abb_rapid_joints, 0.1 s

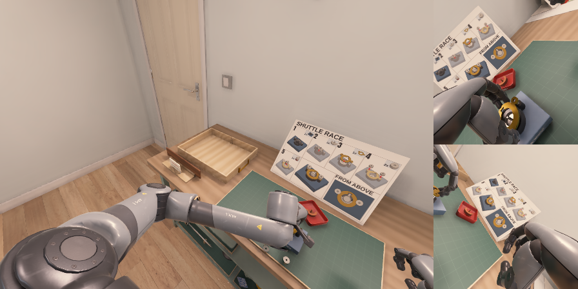R joints -13 85 -22 131 1 -34 70, 500 -298 925, 32 -5 -94, 93 23 30, 5, tips 18 31 108, 25 61 109, 6 43 75, -13 40 66. L joints 43 35 -67 111 20 -71 58, 528 -26 869, 2 3 -100, -91 41 -1, 52, tips 17 -12 124, 27 -79 125, 6 -80 125, -14 -43 57. Torso joints 668. Camera 126 44 1440, 71 41 -57, 50 -87 0
T_ROB_R: MoveAbsJ [-13.3,85.1,-22.5,130.9,1.4,-34.1,70.1], vmax, fine, tool0;
T_ROB_R: g_MoveTo 4.6;
T_ROB_R: Set_thumb [17.6,31.0,107.8];
T_ROB_R: Set_index [25.2,61.0,109.0];
T_ROB_R: Set_middle [5.6,43.3,74.8];
T_ROB_R: Set_ring [-13.1,39.8,66.1];
T_ROB_L: MoveAbsJ [42.7,35.2,-66.8,110.6,20.2,-70.6,57.6], vmax, fine, tool0;
T_ROB_L: g_MoveTo 51.5;
T_ROB_L: Set_thumb [16.7,-11.9,123.6];
T_ROB_L: Set_index [26.5,-79.4,124.8];
T_ROB_L: Set_middle [5.6,-80.3,124.6];
T_ROB_L: Set_ring [-13.5,-42.6,56.6];
Set_torso [668.4];

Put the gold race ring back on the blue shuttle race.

T_ROB_R: MoveAbsJ [-13.3,85.2,-22.4,130.9,1.5,-34.1,70.1], vmax, fine, tool0;
T_ROB_R: g_MoveTo 4.8;
T_ROB_R: Set_thumb [17.6,31.3,107.8];
T_ROB_R: Set_index [25.6,60.6,109.1];
T_ROB_R: Set_middle [5.6,43.6,74.2];
T_ROB_R: Set_ring [-13.2,39.9,65.8];
T_ROB_L: MoveAbsJ [43.0,35.3,-67.7,110.1,20.0,-69.9,58.3], vmax, fine, tool0;
T_ROB_L: g_MoveTo 36.5;
T_ROB_L: Set_thumb [17.1,-23.9,122.6];
T_ROB_L: Set_index [26.5,-75.3,124.5];
T_ROB_L: Set_middle [5.6,-74.1,123.5];
T_ROB_L: Set_ring [-13.5,-43.2,57.1];
